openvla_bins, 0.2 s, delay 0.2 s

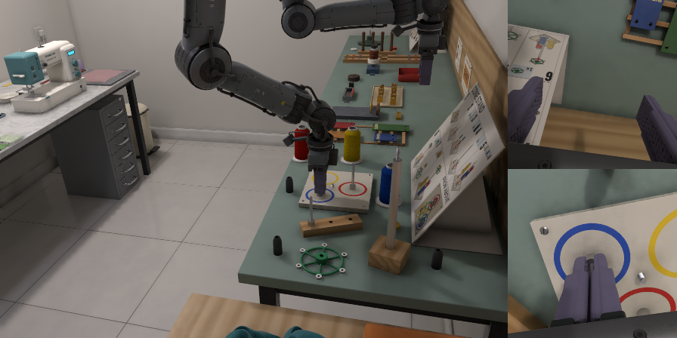R 181 51 1266, 7 88 47, 28 -47 84, 6. L 498 -274 1356, 7 88 47, 28 -47 84, 94. Base. Camera 688, -7 -88 -47

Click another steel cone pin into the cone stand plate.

128 128 128 128 128 128 77 128 128 128 128 128 128 255 128 128 128
